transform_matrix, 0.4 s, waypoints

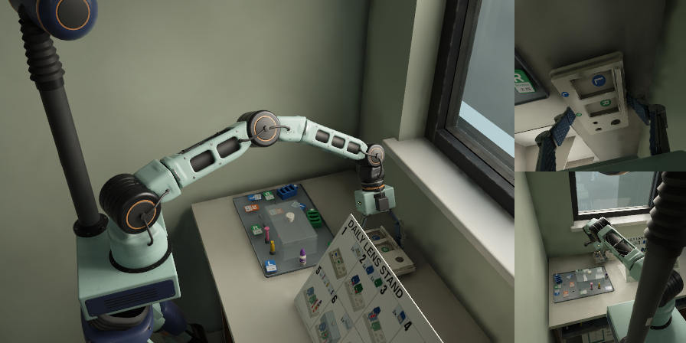R 690 -4 34, 1 -43 -90, 100 3 0, 107. Base. Camera 63 -978 1110, 22 79 -58, 96 -29 -4
matrix: -0.028 1.000 0.012 0.690 0.903 0.030 -0.428 -0.004 -0.428 -0.001 -0.904 0.034; gripper: 0.107
base: 0.000 0.000 0.000

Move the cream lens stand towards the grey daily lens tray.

matrix: -0.029 0.999 0.013 0.689 0.904 0.032 -0.427 0.040 -0.428 0.000 -0.904 0.027; gripper: 0.097
